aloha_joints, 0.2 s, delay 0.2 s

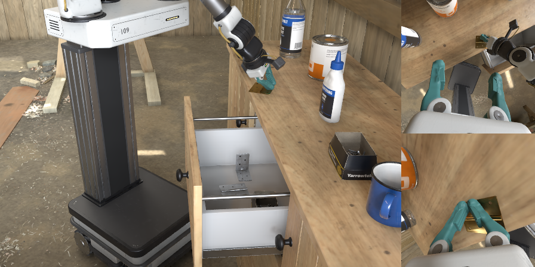R joints -5 62 26 86 20 13 -13, 526 106 262, 23 52 -82, 20 -85 -48, 0. L joints -2 -7 -2 120 0 50 5, 420 179 539, 30 0 -95, 7 -100 2, 72. Torso joints 709. Camera 1126 -902 726, -57 67 -48, 76 65 0
[-0.043, -0.128, -0.043, 2.102, -0.007, 0.865, 0.081, 1.00, -0.085, 1.086, 0.446, 1.494, 0.344, 0.235, -0.230, 0.00, 0.709]

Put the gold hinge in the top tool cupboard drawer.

[-0.043, -0.126, -0.044, 2.099, -0.007, 0.867, 0.080, 1.00, -0.126, 1.021, 0.494, 1.703, 0.376, 0.067, -0.195, 0.00, 0.709]
